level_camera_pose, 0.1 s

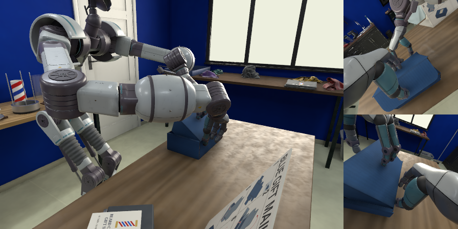R 161 388 815, -19 97 18, 67 0 74, 41, tips 21 27 153, 30 89 155, 6 89 154. L 87 314 936, -1 100 1, -75 -1 66, 77, tips 22 -10 153, 30 -106 155, 6 -108 154. Base. Camera 461, 0 33 94, 100 -1 0
R540597454481597518567500574041t500500500i500500500m500500500 L522578484499600501425499566077t500500500i500500500m500500500 B500500500

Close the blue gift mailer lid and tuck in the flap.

Rt500501500 L523579484506600494425508566058t500495500i500504500m500502500
